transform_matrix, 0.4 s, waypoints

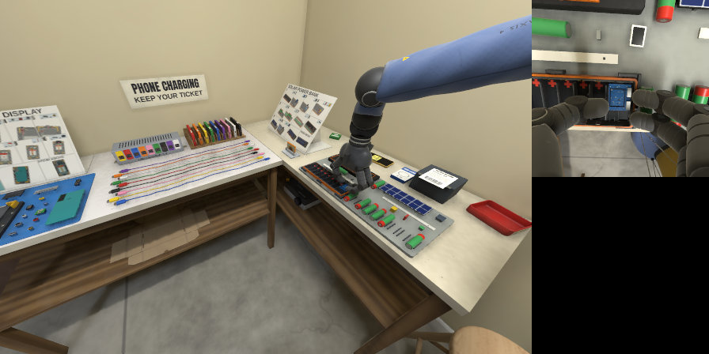R 740 -49 35, 2 -3 -100, -63 -78 1, 26, tips 0 -25 158, 15 23 160, -15 23 160. Camera 136 30 475, 74 31 -60, 38 -92 0
matrix: 0.778 -0.628 0.017 0.740 -0.628 -0.778 -0.030 -0.049 0.032 0.013 -0.999 0.035; gripper: 0.026; thumb: 0.000 -0.025 0.158; index: 0.015 0.023 0.160; middle: -0.015 0.023 0.160

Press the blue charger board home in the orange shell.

matrix: 0.893 -0.450 0.009 0.742 -0.449 -0.892 -0.048 -0.056 0.030 0.039 -0.999 0.037; thumb: 0.000 -0.026 0.158; index: 0.015 0.022 0.160; middle: -0.015 0.022 0.160
